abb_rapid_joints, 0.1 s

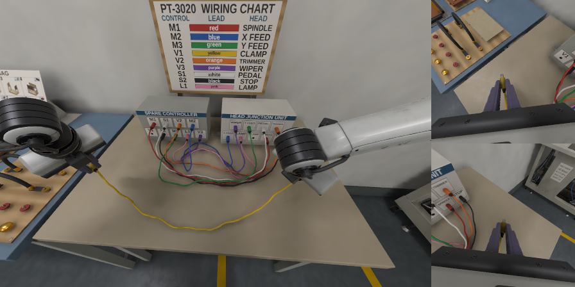R joints 115 32 -121 129 -105 97 -30, 415 -255 112, 36 -52 -78, -83 -55 -2, 14. L joints 115 77 -113 132 -113 94 -70, 403 403 123, 30 37 -88, 83 -56 5, 14. Torso joints 353. Base. Head 3 44. Camera 152 4 486, 72 4 -69, 5 -100 0
T_ROB_R: MoveAbsJ [114.7,32.3,-120.8,129.2,-105.0,97.3,-29.8], vmax, fine, tool0;
T_ROB_R: g_MoveTo 14.2;
T_ROB_L: MoveAbsJ [114.5,77.2,-113.5,132.3,-113.2,93.9,-69.7], vmax, fine, tool0;
T_ROB_L: g_MoveTo 14.1;
Set_torso [353.0];
Set_base [0.0,0.0,0.0];
Set_head [3.1,44.0];

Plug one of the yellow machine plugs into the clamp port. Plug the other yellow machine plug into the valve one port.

T_ROB_R: MoveAbsJ [116.1,31.4,-119.0,125.4,-108.0,93.2,-40.9], vmax, fine, tool0;
T_ROB_R: g_MoveTo 0.2;
T_ROB_L: MoveAbsJ [115.9,75.7,-113.0,127.6,-112.2,88.2,-81.3], vmax, fine, tool0;
T_ROB_L: g_MoveTo 0.0;
Set_base [0.1,0.0,0.0];
